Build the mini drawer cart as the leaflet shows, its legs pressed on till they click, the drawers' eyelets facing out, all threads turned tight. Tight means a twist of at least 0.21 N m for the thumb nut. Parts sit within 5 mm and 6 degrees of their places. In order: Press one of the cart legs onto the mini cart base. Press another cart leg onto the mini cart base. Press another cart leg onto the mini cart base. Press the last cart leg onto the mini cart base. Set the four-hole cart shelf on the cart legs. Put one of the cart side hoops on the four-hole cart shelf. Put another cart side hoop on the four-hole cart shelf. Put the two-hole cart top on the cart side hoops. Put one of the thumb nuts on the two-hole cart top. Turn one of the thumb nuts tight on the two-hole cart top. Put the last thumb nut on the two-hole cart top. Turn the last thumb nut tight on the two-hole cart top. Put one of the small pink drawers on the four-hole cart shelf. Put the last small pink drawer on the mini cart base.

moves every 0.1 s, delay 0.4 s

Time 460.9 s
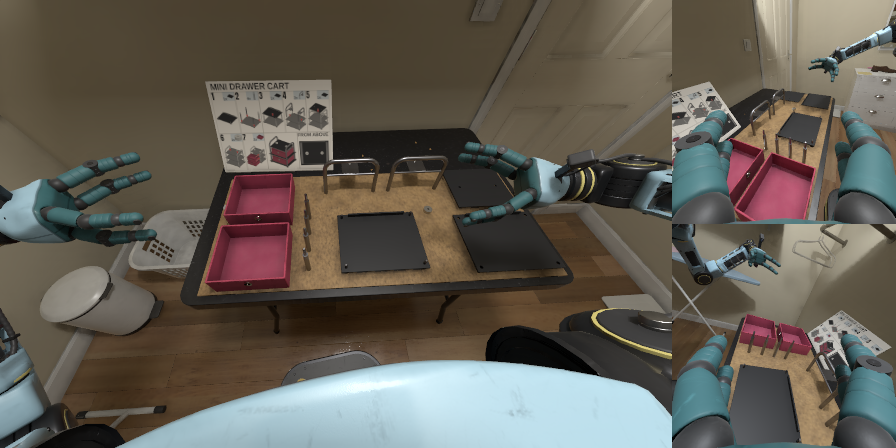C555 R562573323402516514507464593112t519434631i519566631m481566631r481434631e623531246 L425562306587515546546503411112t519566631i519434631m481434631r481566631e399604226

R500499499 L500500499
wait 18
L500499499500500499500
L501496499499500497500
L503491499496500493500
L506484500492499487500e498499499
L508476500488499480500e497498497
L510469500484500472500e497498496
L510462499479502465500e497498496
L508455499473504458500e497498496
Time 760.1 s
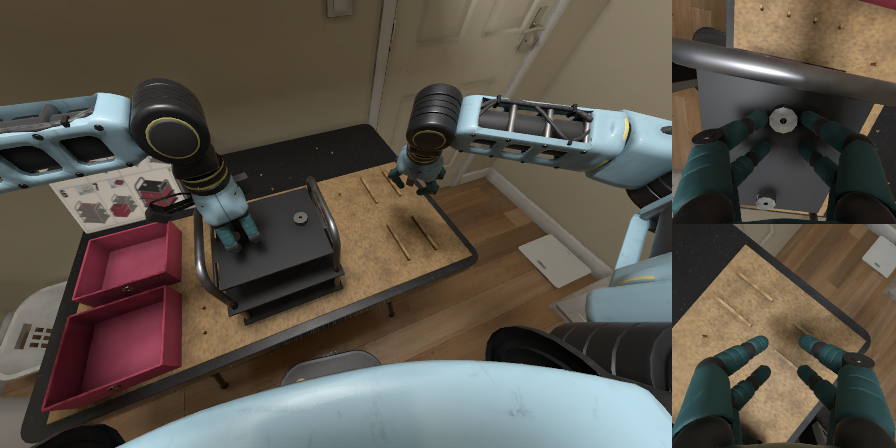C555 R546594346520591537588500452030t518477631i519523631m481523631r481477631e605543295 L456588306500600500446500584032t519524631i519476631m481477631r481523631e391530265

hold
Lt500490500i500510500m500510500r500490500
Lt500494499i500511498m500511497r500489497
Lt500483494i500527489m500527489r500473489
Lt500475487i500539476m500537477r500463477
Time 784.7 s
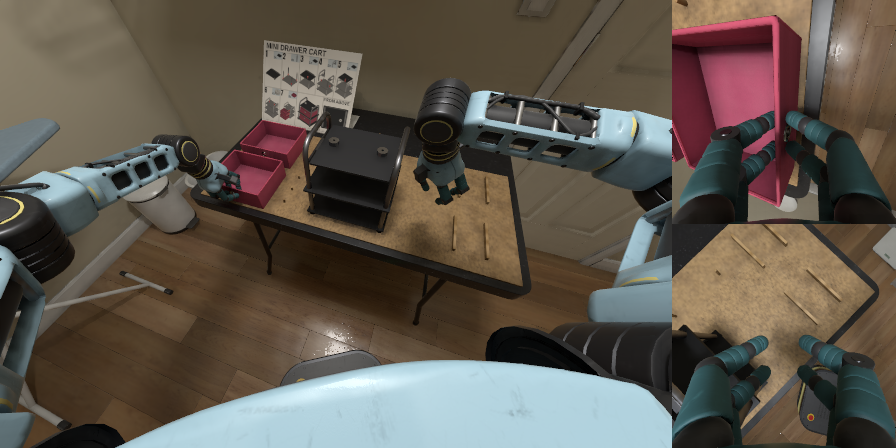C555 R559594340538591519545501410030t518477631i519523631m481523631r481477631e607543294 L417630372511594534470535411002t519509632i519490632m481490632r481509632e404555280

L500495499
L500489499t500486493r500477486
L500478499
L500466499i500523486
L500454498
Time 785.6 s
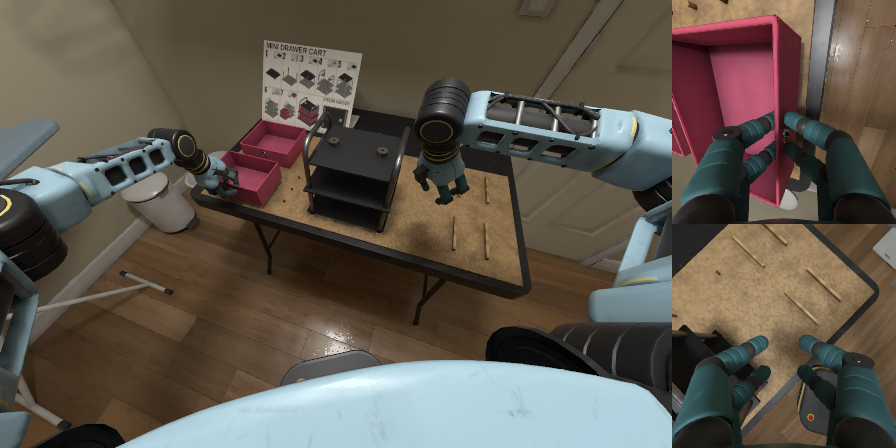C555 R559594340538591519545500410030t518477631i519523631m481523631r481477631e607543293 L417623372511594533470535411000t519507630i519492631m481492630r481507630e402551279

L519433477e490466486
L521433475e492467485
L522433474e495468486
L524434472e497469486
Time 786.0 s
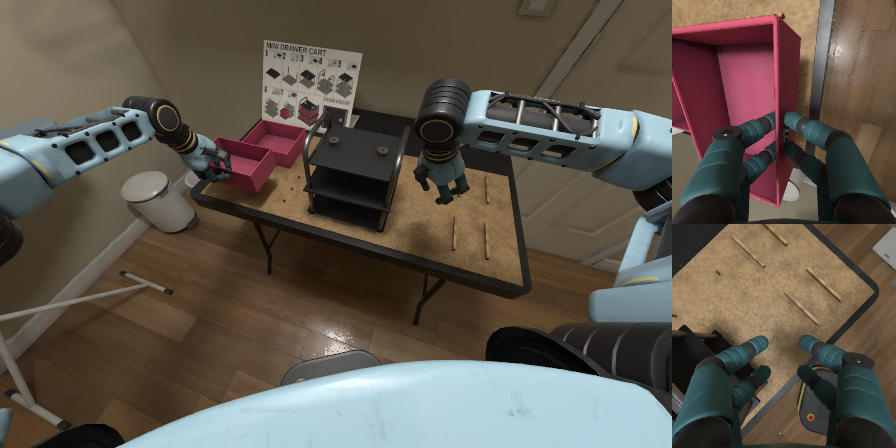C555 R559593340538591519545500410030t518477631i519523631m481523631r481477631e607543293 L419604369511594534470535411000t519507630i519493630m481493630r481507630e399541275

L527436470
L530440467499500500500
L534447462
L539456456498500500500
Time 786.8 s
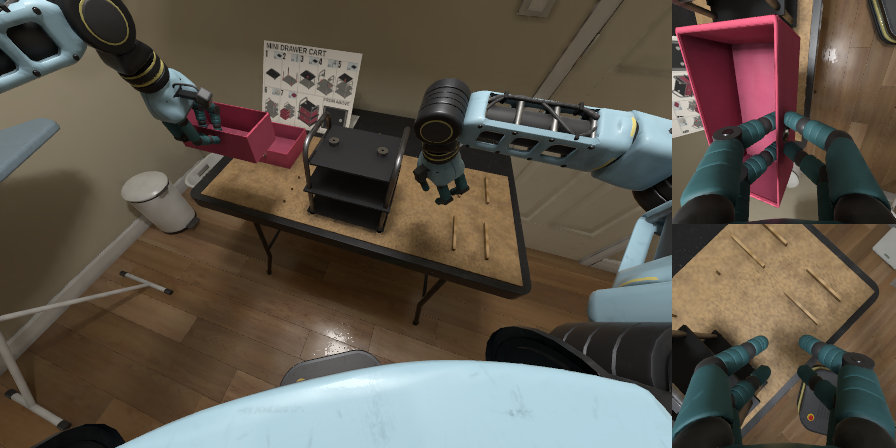C555 R559594340538591519545500410030t518477631i519523631m481523631r481477631e606543294 L435566352510594534470535411000t519506630i519493630m481493630r481506630e395522265

L550500444498501500500e504487493
L549508444e506488496
L548515445e508489499
L546524448e510491503
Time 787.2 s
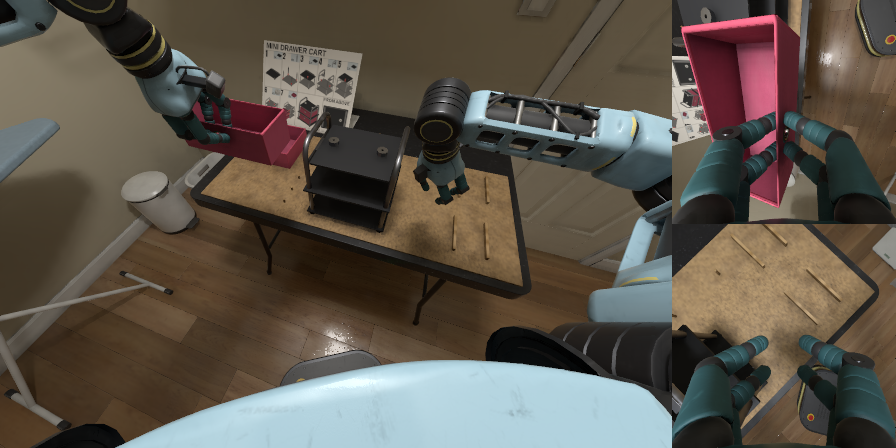C555 R559593340538591519545500410030t518477631i519523631m481523631r481477631e606543294 L449558337510594533470534411000t519506630i519493630m481493630r481506630e395516260

L543533451499500499500e512493507
L540543454e515495512
L536550458498500499500e517498516
L532555462e521500520
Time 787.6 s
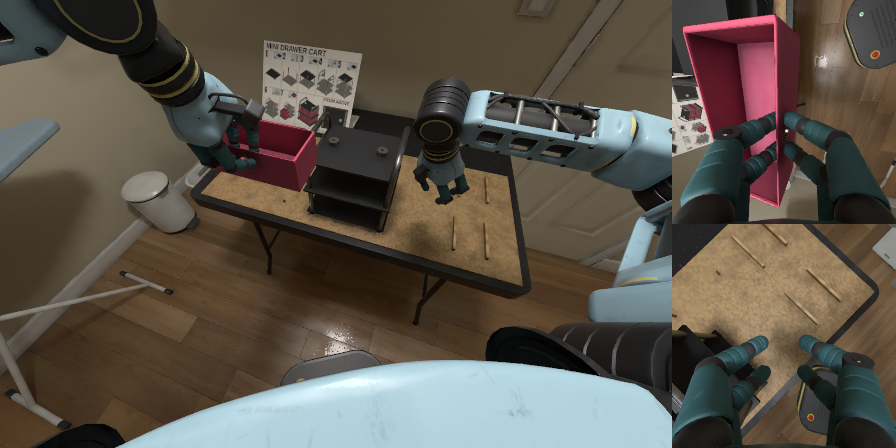C555 R559593340538591519545500410030t518477631i519523631m481523631r481477631e606543294 L465561320509594532470533411000t519506630i519493630m481493630r481506630e397512259

L530558464e525502523
L529558473e530504527
L529554486
L525545501
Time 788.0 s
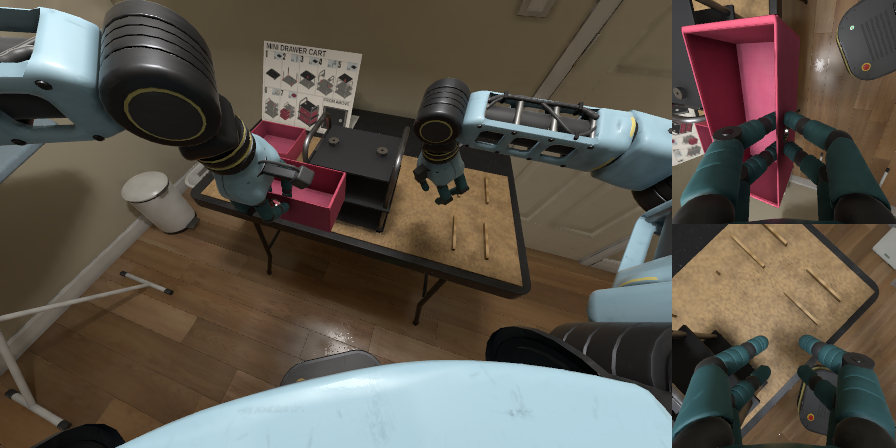C555 R559594340538591519545500410030t518477631i519523631m481523631r481477631e606543294 L477574307509595531470533410000t519506630i519493630m481493630r481506630e402511264

L520532512
L513520515
L507510511
hold
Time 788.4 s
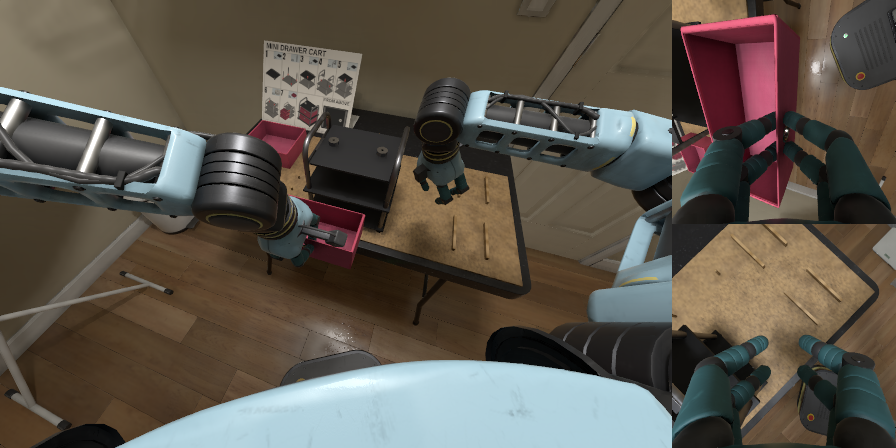C555 R559593340538591519545501411030t518477631i519523631m481523631r481477631e606543294 L486592300509595530470532410000t519506630i519493630m481493630r481506630e412512272

hold
hold
hold
L502502506501500500500
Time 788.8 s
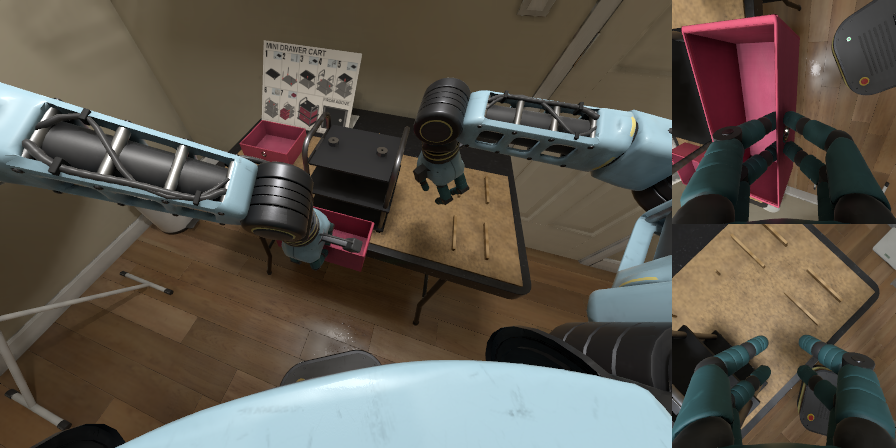C555 R559594340537591519545500411030t518477631i519523631m481523631r481477631e606543294 L491598304510595530470531410000t519506630i519493630m481493630r481506630e416515276

L504504515502500500500
L507504525
L510502532
L512500536e516507510
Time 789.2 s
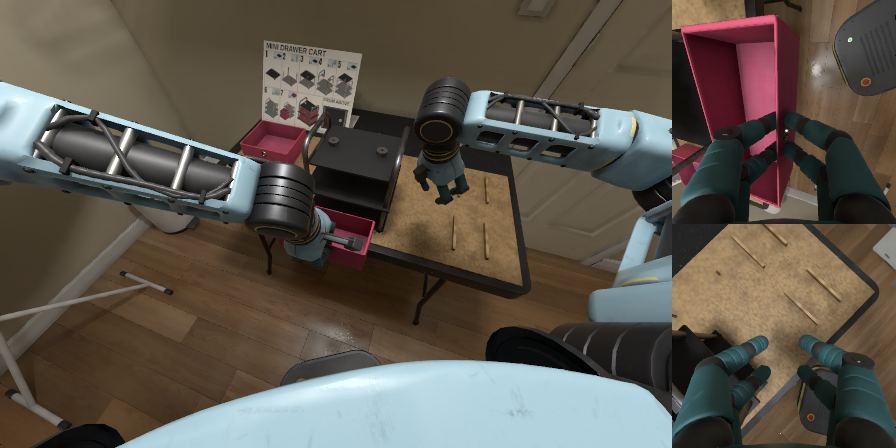C555 R559594340537591519545501411030t518477631i519523631m481523631r481477631e606543294 L491599305510595530470532410000t519506630i519493630m481493630r481506630e416515277

L513500538
L513499539
L513499539
L513499539
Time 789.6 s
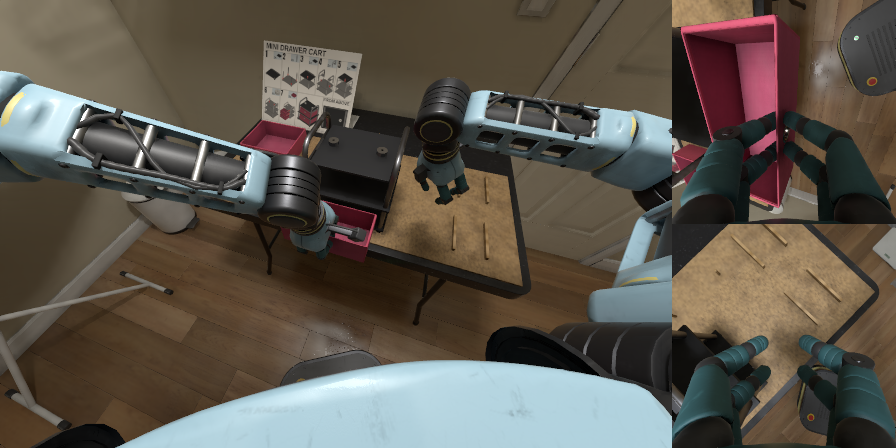C555 R559594340537591519545501411030t518477631i519523631m481523631r481477631e606543294 L493600313510595531470532410000t519506630i519493630m481493630r481506630e420518280

L513499538
L512500536
L512502533
L509504527
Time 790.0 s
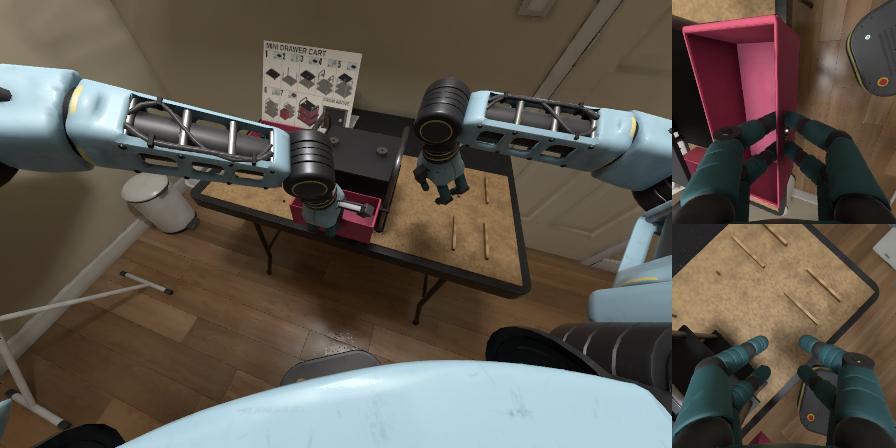C555 R559594340537591519545501411030t518477631i519523631m481523631r481477631e606543294 L497600325509595531470532410000t519506630i519493630m481493630r481506630e426522283

L506505519
L503504511
hold
hold
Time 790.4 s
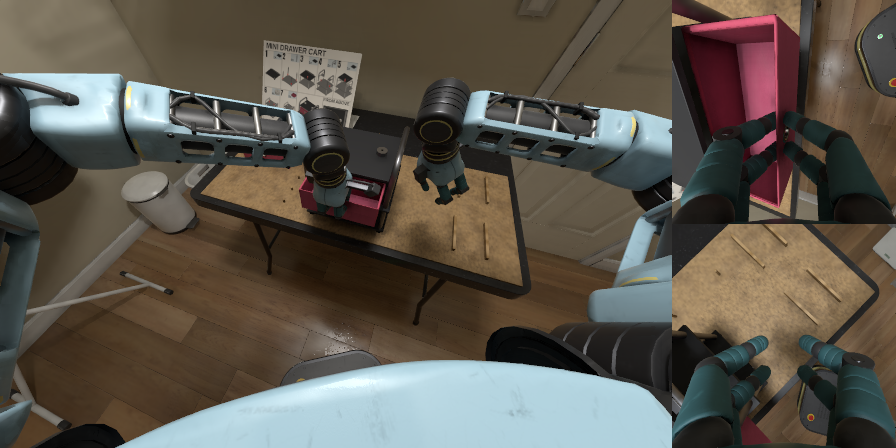C555 R559594340537591519545501411030t518477631i519523631m481523631r481477631e606543294 L501601337509595530470532410000t519506630i519493630m481493630r481506630e431527286

hold
hold
Lt500494497i500512494m500512494r500488494
Lt500501500i500499500m500499500r500499500
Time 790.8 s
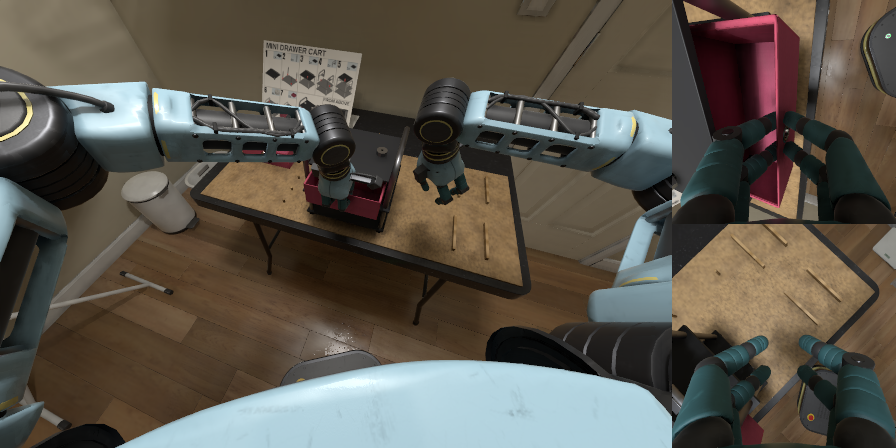C555 R559594340537591519545501411030t518477631i519523631m481523631r481477631e606543294 L502602341510595531470532410000t519506630i519493630m481493630r481506630e433528287

Lt500502500i500498500m500498500r500502500
Lt500504500i500496500m500496500r500504500
Lt500504500i500496500m500496500r500504500
Lr500504500
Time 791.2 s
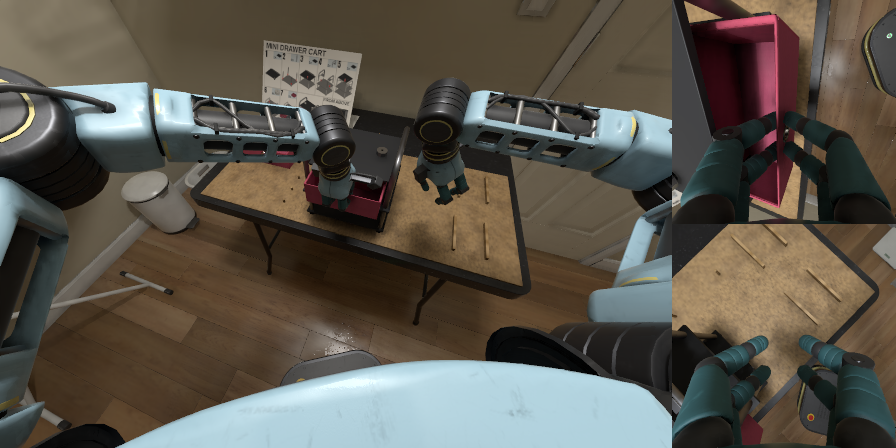C555 R559594340537591519545500410030t518477631i519523631m481523631r481477631e606543294 L503602341510594531470533410000t519507630i519493630m481493630r481507630e433528287

Lt500502500r500504500
Lt500502500i500498500m500498500
L500494499t500503501i500498500m500498500r500503500e503496499
L500484499
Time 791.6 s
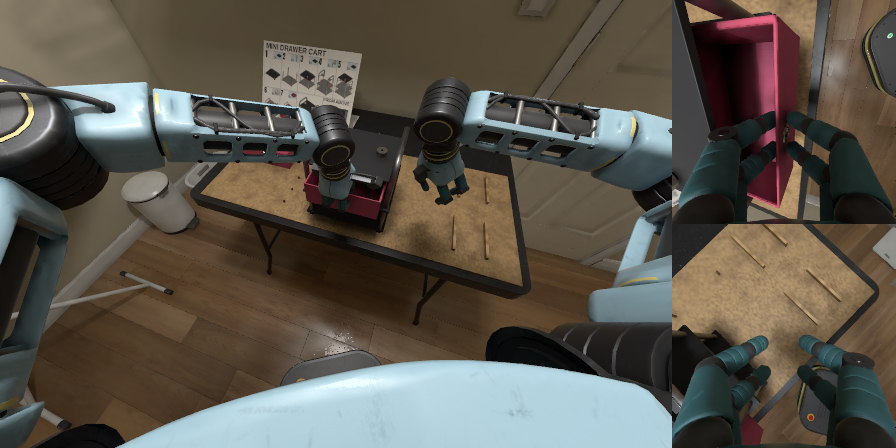C555 R559594340537591519545500410030t518477631i519523631m481523631r481477631e606543294 L503602341510594531470533411007t519511630i519488630m481488630r481511631e433528287

L497477492i500498501m500498501
L493477481
L490486474503500499500
L491496477507500498500
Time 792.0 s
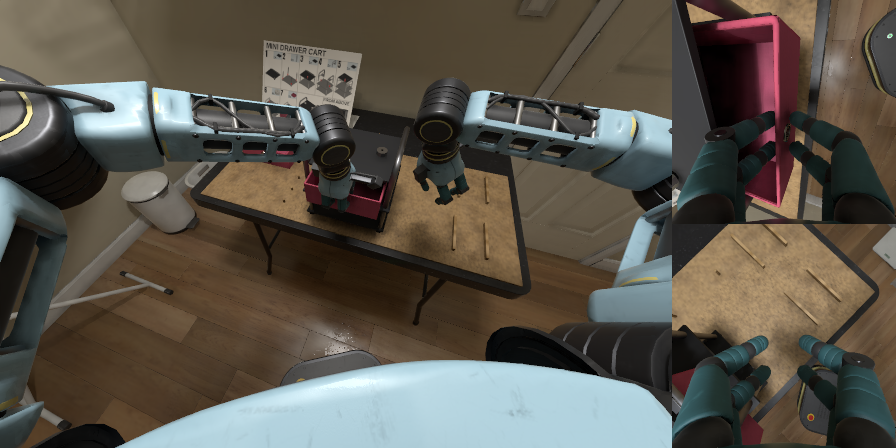C555 R559594340537591519545500410030t518477631i519523631m481523631r481477631e606543294 L503601341510594531470533410012t519514631i519486630m481486630r481514631e433527287

L494505483511500497500
L497509490512500496500
L498511494513500495500e494492495
L499511496513500495500
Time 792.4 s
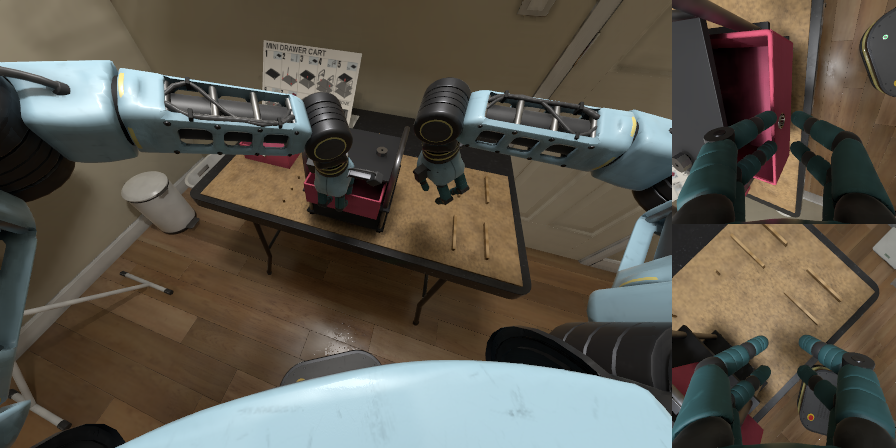C555 R559593340537591519545501410030t518477631i519523631m481523631r481477631e606543294 L501595335511593534470536412014t519515631i519485631m481485631r481515631e428522284

L498512496514500495500
L499511496514501495500
L499511496514501495500
L499512497514501495500
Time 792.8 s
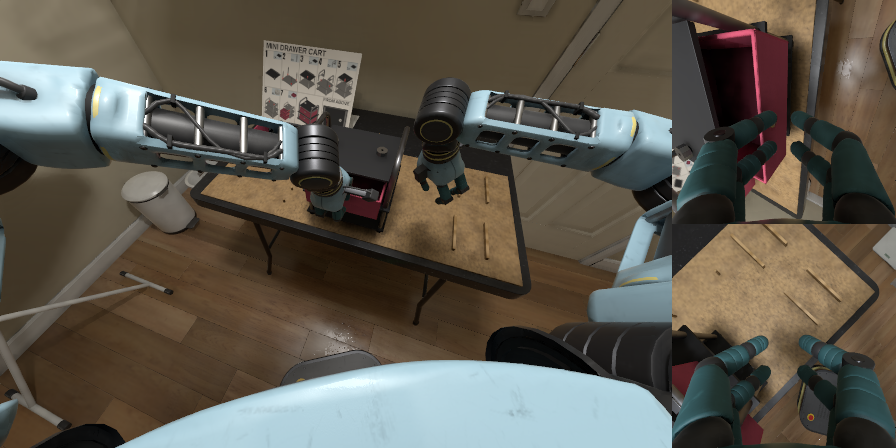C555 R559594340537591519545500410030t518477631i519523631m481523631r481477631e606543294 L500599333515587547472549417014t519515631i519485631m481485631r481515631e426520283

L499512497514500494500
L499512497514500494500
L499512497514500494500
L499512497514500495500
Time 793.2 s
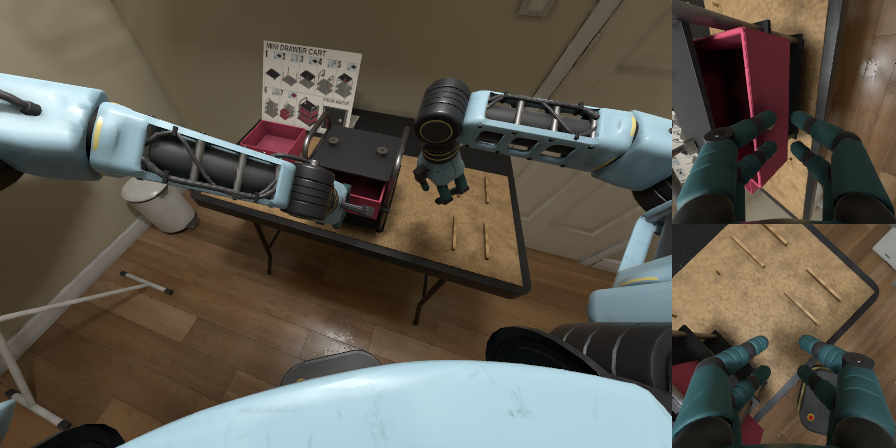C555 R559594340537591519545500410030t518477631i519523631m481523631r481477631e606543294 L500602333519578560475563426014t519515631i519485631m481485631r481515631e425521283

L499511497513500495500
L500509498512500496500
L500507498509500496500
L500504498e501509503
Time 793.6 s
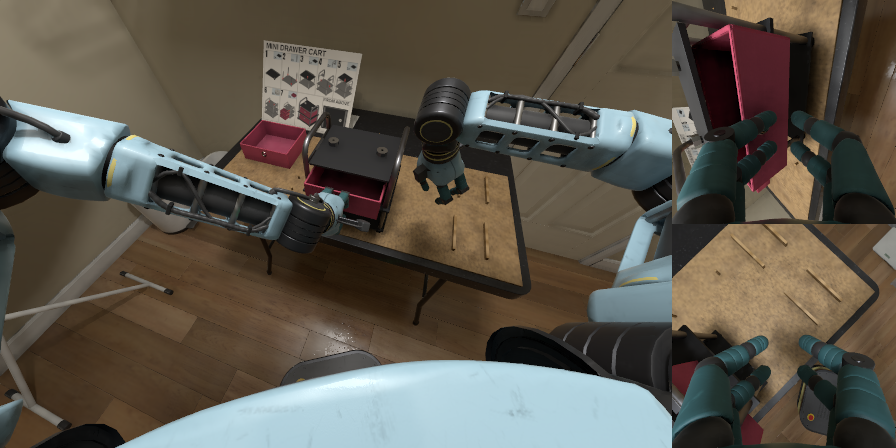C555 R559594340537591519545501411030t518477631i519523631m481523631r481477631e606543294 L500606333523567570479574436014t519515631i519485631m481485631r481515631e424527285

Le501503501
hold
L499500499501500500500
hold
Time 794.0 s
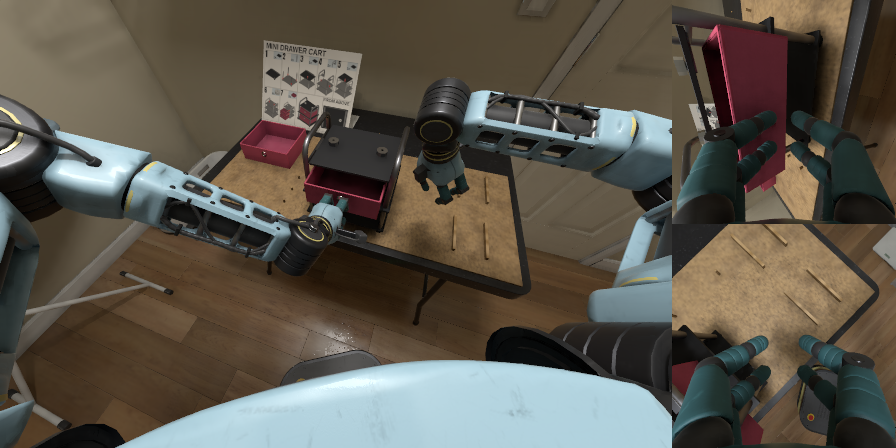C555 R559594340537591519545501411030t518477631i519523631m481523631r481477631e606543294 L500608333526558577482581445014t519515631i519485631m481485631r481515631e423532287

hold
hold
L501499503
L503499508
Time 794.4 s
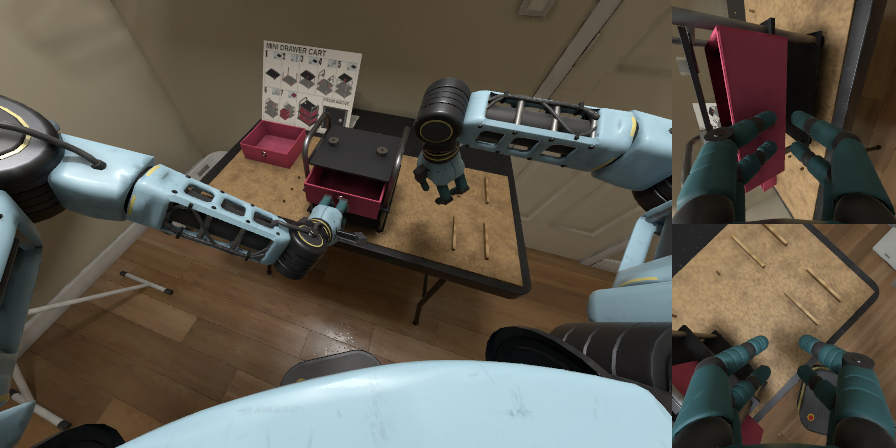C555 R559594340537591519545501410030t518477631i519523631m481523631r481477631e606543294 L500608333526557578482582446014t519515631i519485631m481485631r481515631e424532287

L504499513
L505499516500501500500
L505499518
L506499519e508500502
L506499519
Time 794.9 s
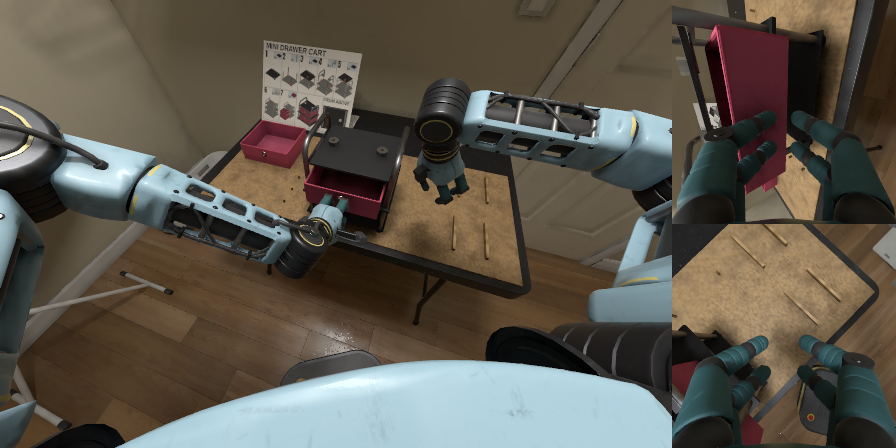C555 R559593340537591519545501411030t518477631i519523631m481523631r481477631e606543294 L501608334526557578482582446014t519515631i519485631m481485631r481515631e425533287

L506499519
L505499517
L505499514
L504499511
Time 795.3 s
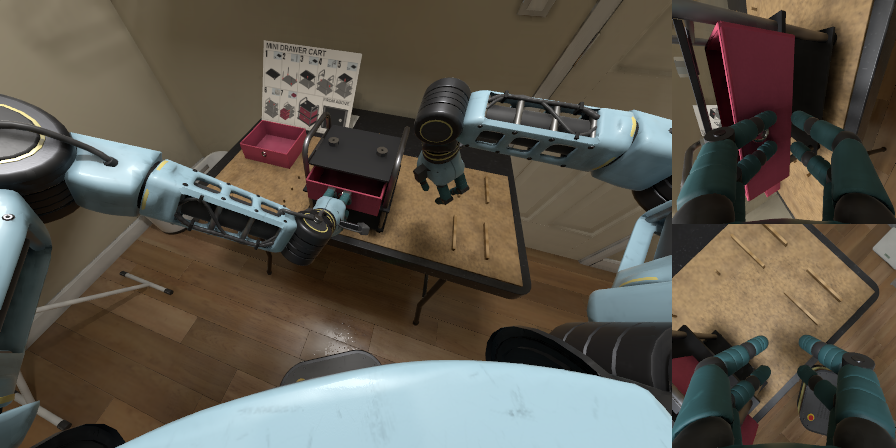C555 R559594340537591519545501411030t518477631i519523631m481523631r481477631e606543294 L503609340526557578482582446014t519515631i519485631m481485631r481515631e427533288

L503499509
hold
hold
hold
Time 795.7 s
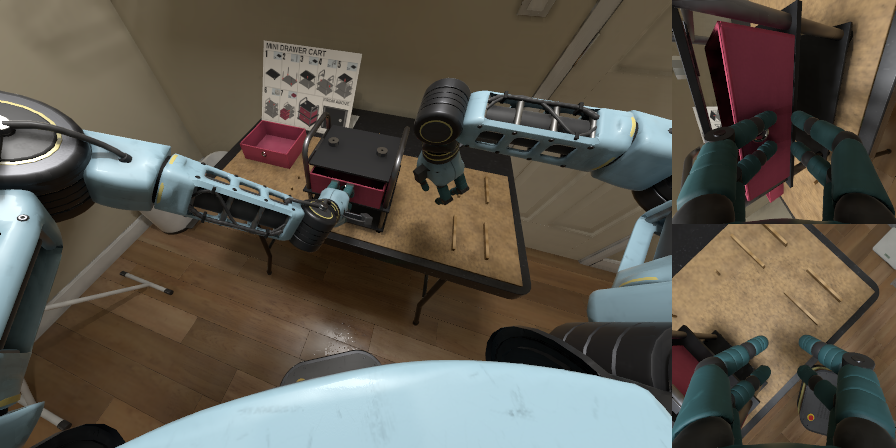C555 R559594340537591519545500410030t518477631i519523631m481523631r481477631e606543294 L504609346526557578482582446014t519515631i519485631m481485631r481515631e429534288

hold
L496496488
L492491476e490489495
L488480467e485480491
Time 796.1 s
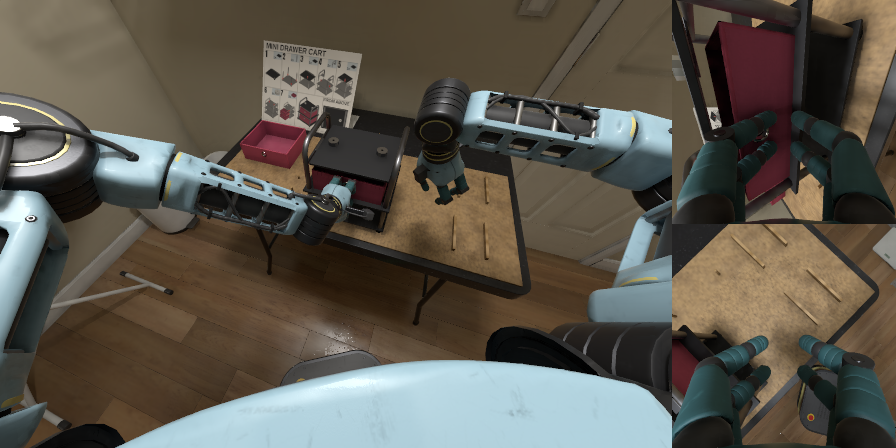C555 R559594340537591519545501411030t518477631i519523631m481523631r481477631e606543294 L505608348526557578481582446014t519515631i519485631m481485631r481515631e429534288

L487470464e484474488
L489467469e485474487
L492470476
L495480485
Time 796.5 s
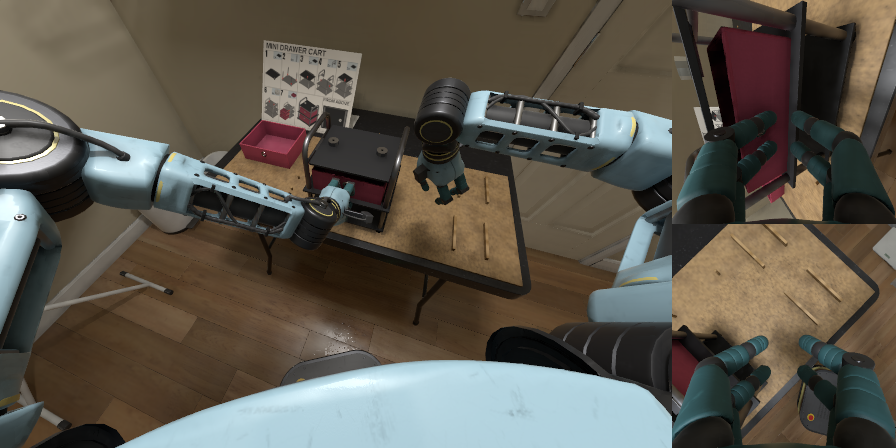C555 R559594340537591519545500410030t518477631i519523631m481523631r481477631e606543294 L503606343527557578482582446014t519515631i519485631m481485631r481515631e427531287

L497489492
hold
hold
hold
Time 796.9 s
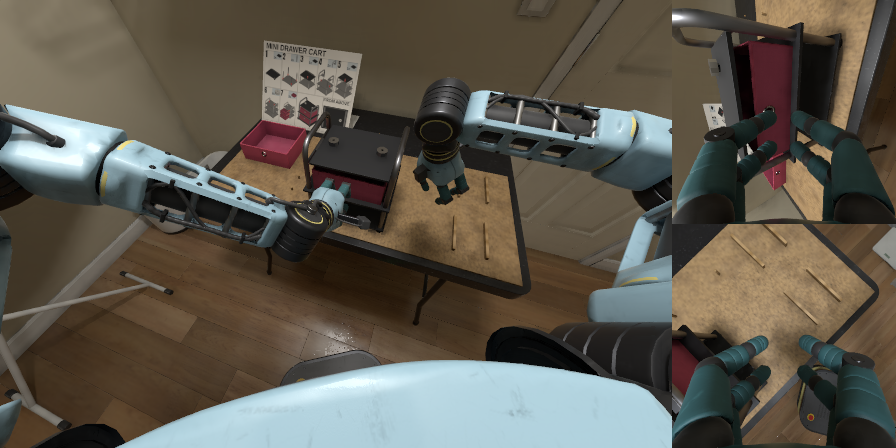C555 R559593340537591519545500410030t518477631i519523631m481523631r481477631e606543294 L501597335527557578482582446014t519515631i519485631m481485631r481515631e422524284

hold
R499496499 L499497499
R499492499e499493501 L499492499e501492500
R499486499e499486501 L499486499e501486500
R500480498e500479500 L499479498e501479501
R500474498e500474500 L499474498e501475501
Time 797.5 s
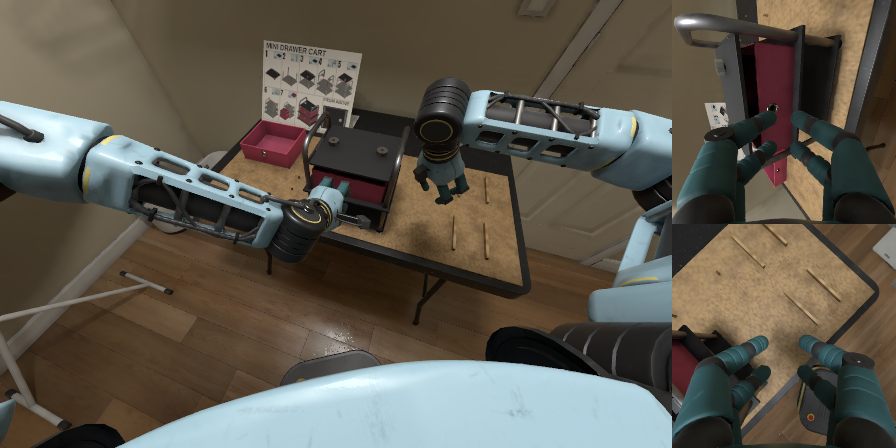C555 R559593340537591519545500411030t518477631i519523631m481523631r481477631e606543294 L500596334526557578482582446014t519515631i519485631m481485631r481515631e422523283

R500468498e500470500 L499468498e500470500
R499463499e499468501 L499463499e499467499
R499463499e499467501 L499463499e499467499
R499464499e499467501 L499464499e499467499
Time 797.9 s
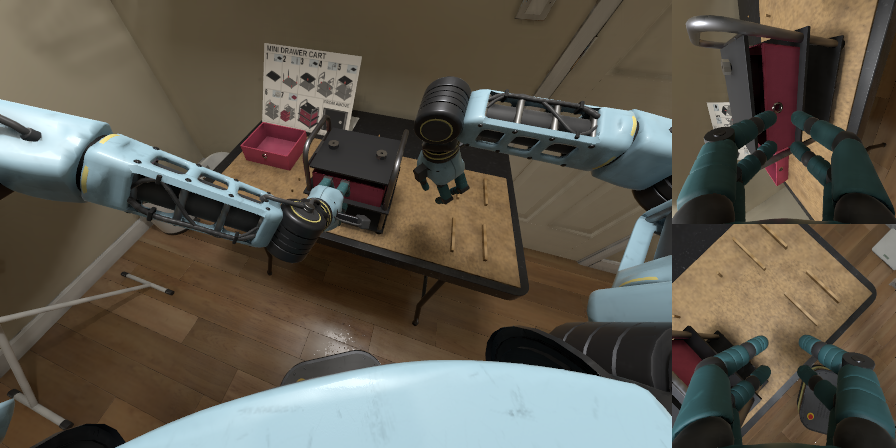C555 R559593340537591519545500411030t518477631i519523631m481523631r481477631e606542294 L500596334526557578482582446014t519515631i519485631m481485631r481515631e422522283

R499466499e499468501 L499467499e500469500
R499468499e499469501 L500468499e501469500
R499469499e499470501 L500469499e501470500
R499470498e499471501 L499470499e501471500
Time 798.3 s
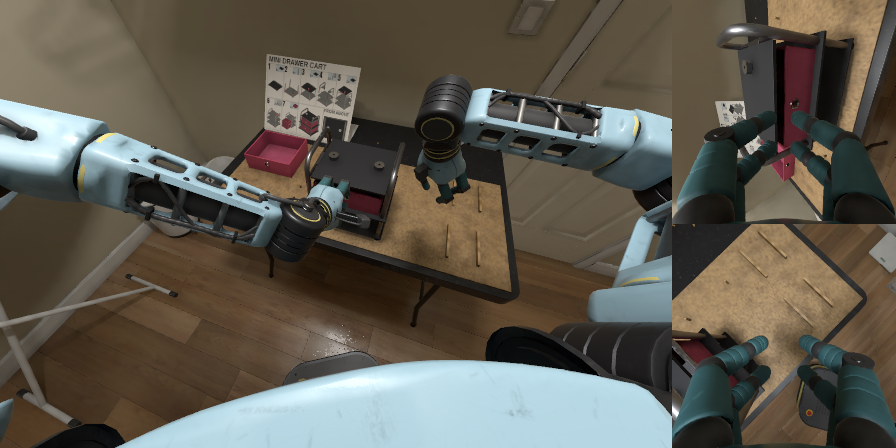C555 R559592340537591519545501411030t518477631i519523631m481523631r481477631e606542294 L500595334526557578482582446014t519515631i519485631m481485631r481515631e422521282

R499470498e499471501 L499470499e500472500
R499471498e499472501 L499471498e500473501
R499469499e499470501 L499469498e500471500
R499470499e499470501 L499470498e500471501
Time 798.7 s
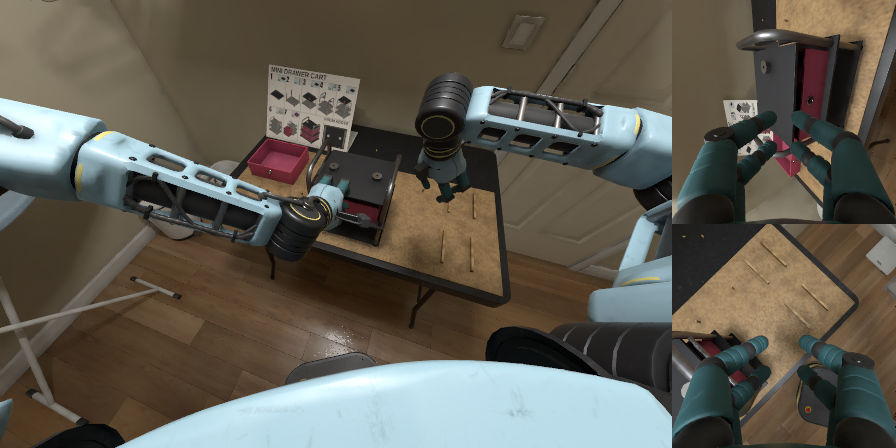C555 R559592340537591519545501410030t518477631i519523631m481523631r481477631e606542294 L500594334526557578482582446014t519515631i519485631m481485631r481515631e422521282

R499469499e499469501 L499469499e500470500
R499470499e499470501 L499470499e500471500
R499470499e499471501 L499471499e500472500
R499472498e499473501 L499472499e501473501
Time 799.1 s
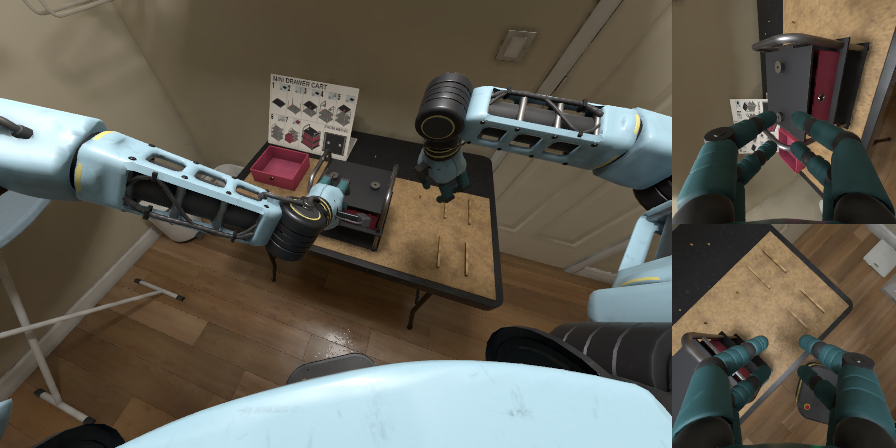C555 R559592340537591519545500410030t518477631i519523631m481523631r481477631e606542294 L500594334526557578482582446014t519515631i519485631m481485631r481515631e422521282

R499471498e500472501 L499471499e501472501
R500470498e500470500 L499470499e501471501
R500469499e499469500 L499469498e500470501
R499470499e499469501 L499471498e501471501
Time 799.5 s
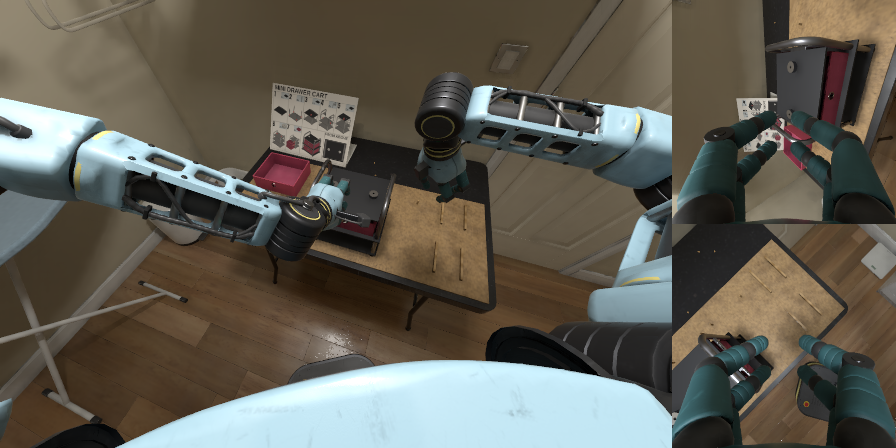C555 R559592340537591519545501411030t518477631i519523631m481523631r481477631e606541294 L500594334526557578482582446014t519515631i519485631m481485631r481515631e422521282

R499475499e499472501 L499475498e502474502
R499481498e499478501 L499482499e502481502
R499488498 L499488499
hold
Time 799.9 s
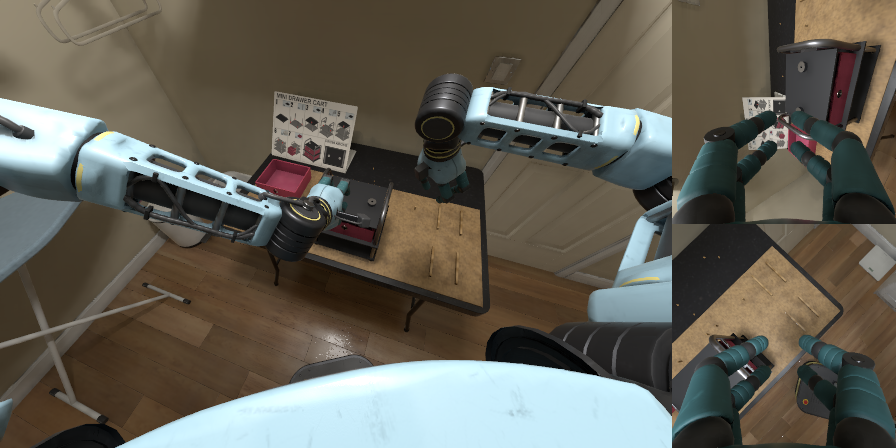C555 R559592340537591519545501411030t518477631i519523631m481523631r481477631e606542293 L500595334526557578482582446014t519515631i519485631m481485631r481515631e422521282

hold
hold
R499498499
hold
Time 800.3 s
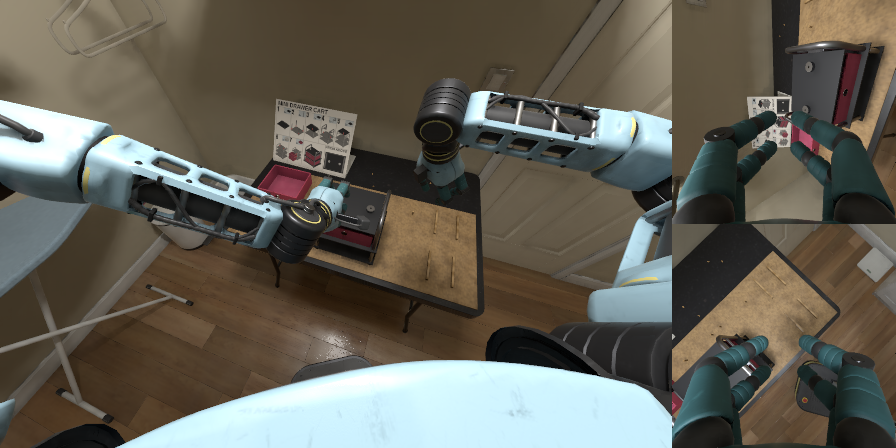C555 R559594340537591519545500410030t518477631i519523631m481523631r481477631e606543294 L500596334526557578482582446014t519515631i519485631m481485631r481515631e422523283

hold
B501500499
B505500491
B514499478
B523499463
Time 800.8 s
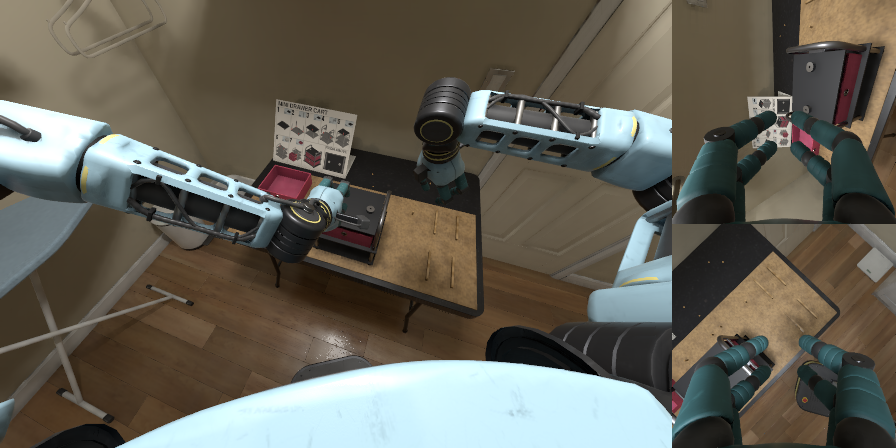C555 R559593340537591519545500411030t518477631i519523631m481523631r481477631e606543294 L500596334526557578482582446014t519515631i519485631m481485631r481515631e422523283

B531498450
B538497439
B544496431
B547496426
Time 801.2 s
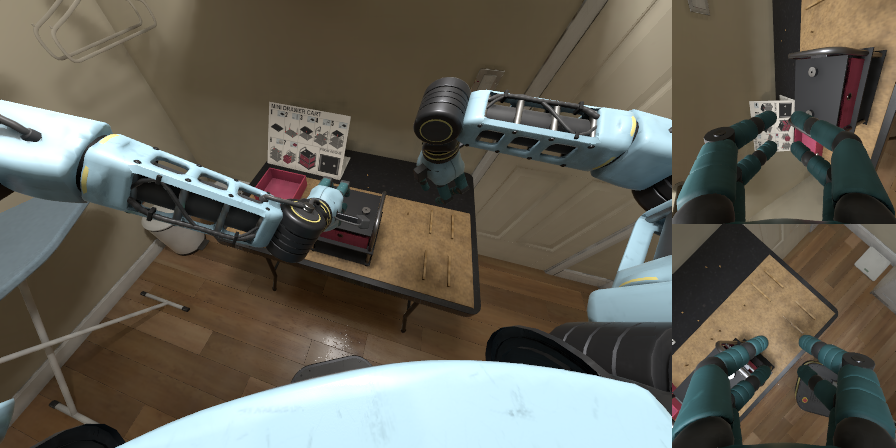C554 R559593341538591520545501410030t518477631i519523631m481523631r481477631e606543296 L500595335527557578482582446014t519515631i519485631m481485631r481515631e422523285

B547495425
L501499497 B546495426
B543496431
B538497439
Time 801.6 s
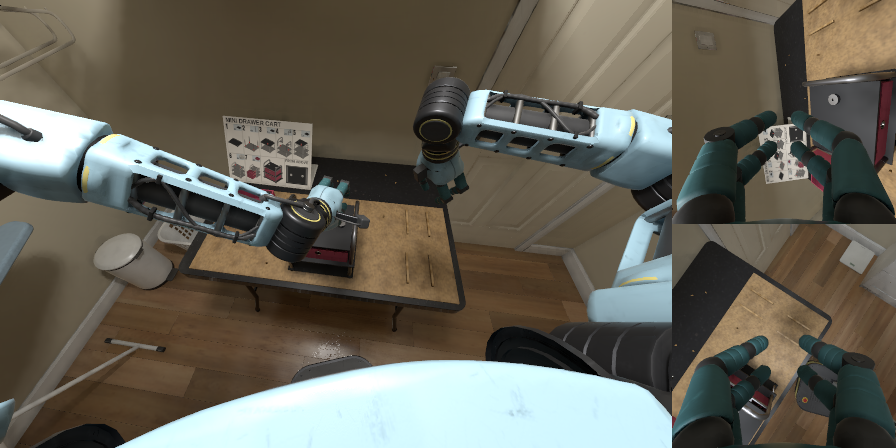C555 R559593340538591519545500411030t518477631i519523631m481523631r481477631e606543294 L500596334526557578482582446014t519515631i519485631m481485631r481515631e422523283

B531498450
B523498462
B514499477
hold
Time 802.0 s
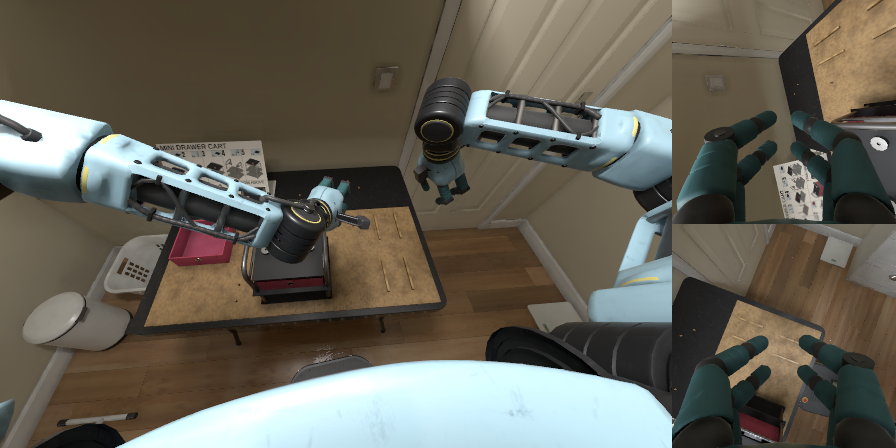C555 R559593339537591519545500410030t518477631i519523631m481523631r481477631e606543292 L500596333526557578482582446014t519515631i519485631m481485631r481515631e422523282

hold
hold
hold
hold
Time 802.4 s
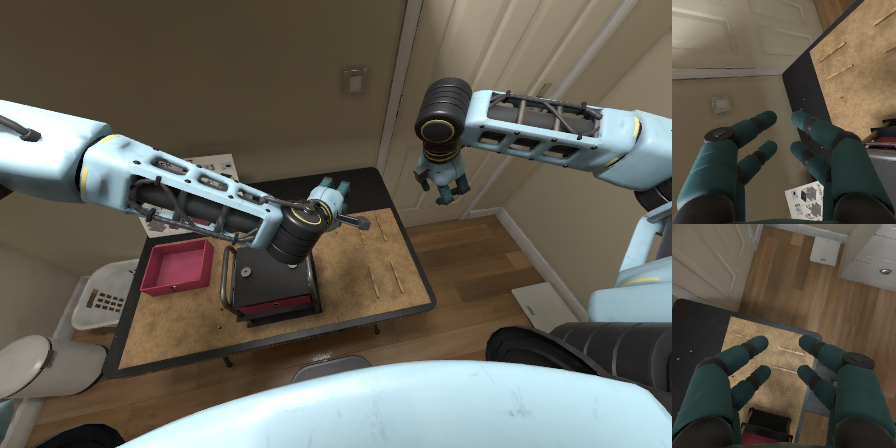C555 R559593339537591519545500410030t518477631i519523631m481523631r481477631e606543292 L500596333526557578481582446014t519515631i519485631m481485631r481515631e422523281

hold
hold
hold
hold
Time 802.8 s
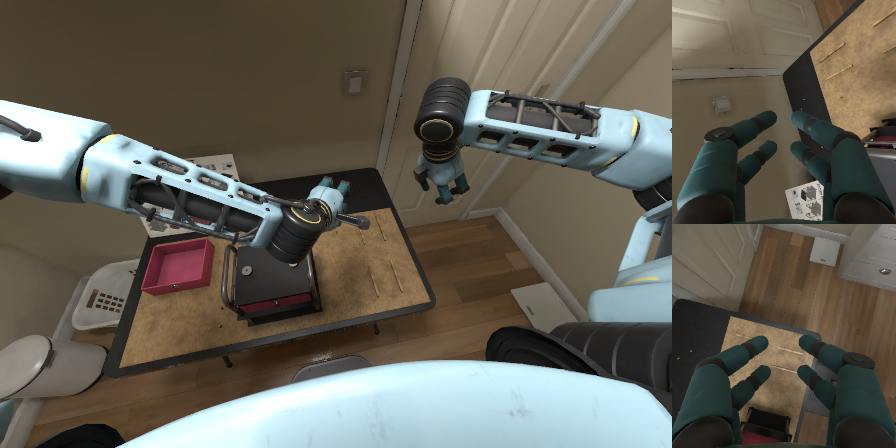C555 R559593340537591519545501411030t518477631i519523631m481523631r481477631e606543294 L500596334526557578482582446014t519515631i519485631m481485631r481515631e422523283

R496509495500496500500 L487491496499499500500
R494520493500491500500 L475483496497497500500
R490534490500485500500 L460472494495496500500e465476472
R487543486500481500500 L449464493494495500500e457471461
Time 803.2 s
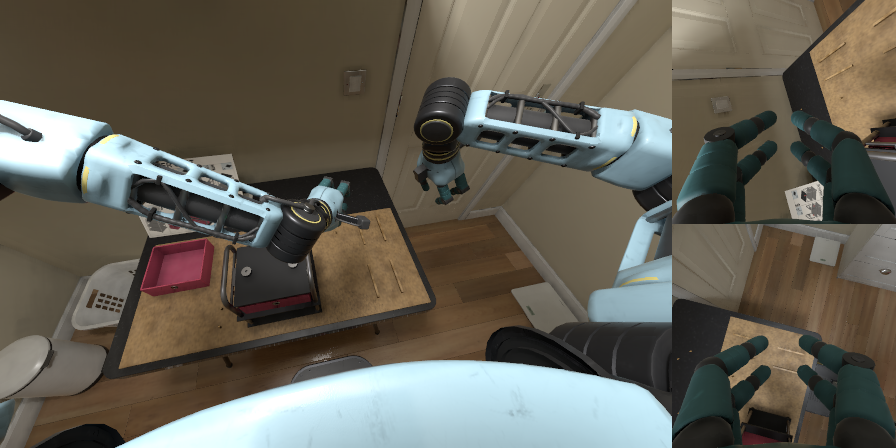C555 R559593340537591519545501411030t518477631i519523631m481523631r481477631e606543293 L500596334526557578482582446014t519515631i519485631m481485631r481515631e422523283

R485548484500479500500 L442460491493494501500e454470452
R485551483500477500500 L438459490493493501500e453474446
R485552483500477500500 L436462490492493501500e454482443
R486553484500476500500 L434466490492492500500e455490442
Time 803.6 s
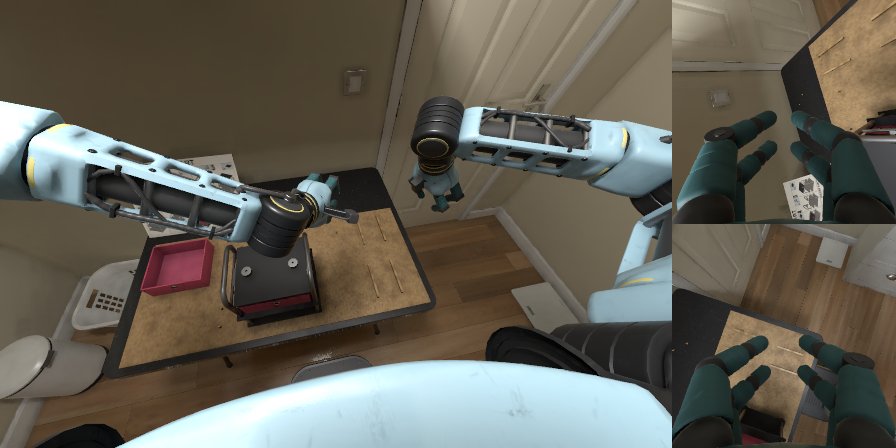C555 R557602338535591524556500417030t518477631i519523631m481523631r481477631e607546293 L490589332524560576483580442014t519515631i519485631m481485631r481515631e413517276

R486551484500477501500 L432471490491492500500e453506444
R487548485500479501500 L430477490491492500500e453521448
R489540487500482501500 L429483489491492501500e453536452
R492530490500486500500 L427489489491492501500e459542455
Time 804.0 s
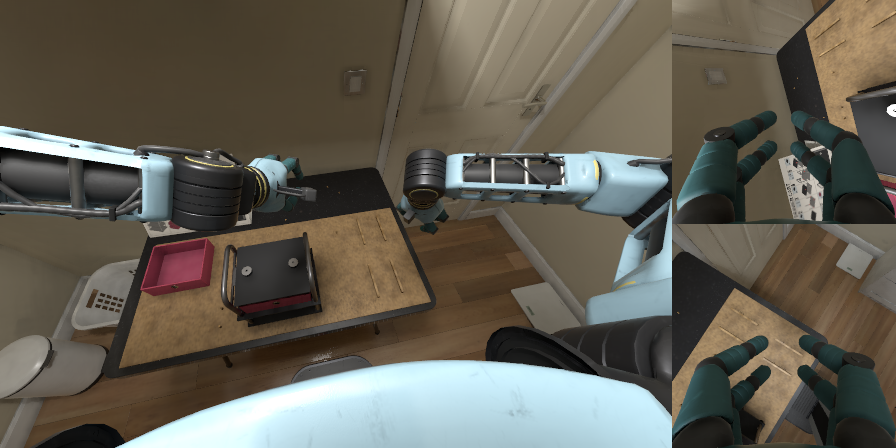C555 R552618334529590531574500433030t518477631i519523631m481523631r481477631e607551293 L471577330518566573487575435014t519515631i519485631m481485631r481515631e398511259

R495518493 L426495489490492501500e465547459
L426498489490492501500
L425499489490492501500
R500501499 L426500488490492501500
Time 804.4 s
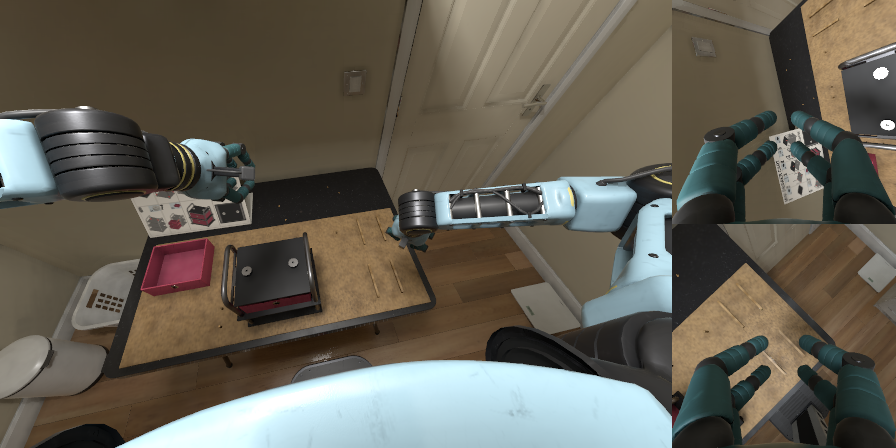C555 R549632330522591536586500450030t518477631i519523631m481523631r481477631e607555294 L449571327512573568493569428014t519515631i519485631m481485631r481515631e383519242

L426502489490491501500
L427506489490491501500
L429514489490491502500
L431524490491492502500
